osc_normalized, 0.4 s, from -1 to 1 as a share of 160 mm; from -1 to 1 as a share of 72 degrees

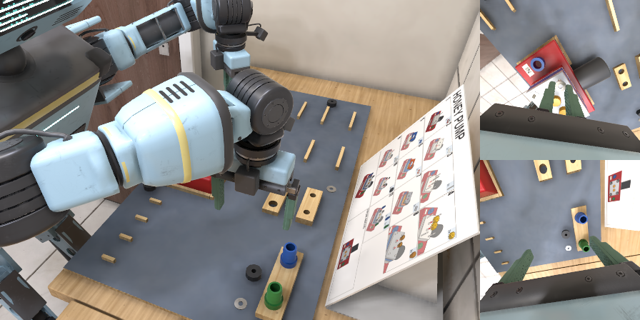R 570 9 155, 0 0 -100, 100 1 0, 110. L 388 346 163, 0 0 -100, 71 -70 0, 20. Base. Camera 717 -426 626, -29 73 -62, 93 38 1

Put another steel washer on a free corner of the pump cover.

[0.000, -0.050, 0.000, 0.000, 0.000, 0.000, -1.00, 0.000, -0.054, 0.001, 0.000, 0.000, 0.000, 0.72, 0.000, 0.042, 0.000]
